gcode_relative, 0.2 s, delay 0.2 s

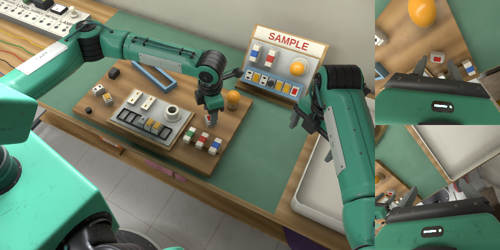R 604 -361 219, 0 1 -100, -28 -96 -1, 110. L 602 -49 76, 1 1 -100, -56 -83 -1, 54. Camera 68 -448 942, 43 40 -81, 64 -77 -4

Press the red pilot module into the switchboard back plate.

T2 G91 G1 X-0.6 Y0.2 Z-6.5 A0.2 B0.3 C0.3 S54.0
